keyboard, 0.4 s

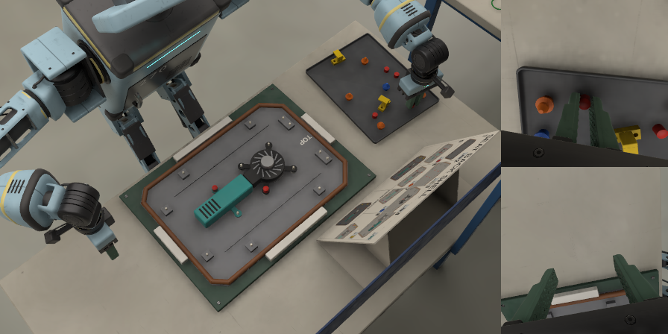R -381 1302 525, 0 100 0, -66 0 75, 70. L 426 1424 995, 0 100 0, -88 0 -47, 14. Base. Camera 1438, -2 87 49, 100 3 0

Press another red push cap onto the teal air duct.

L> a37 r51 s24 x14
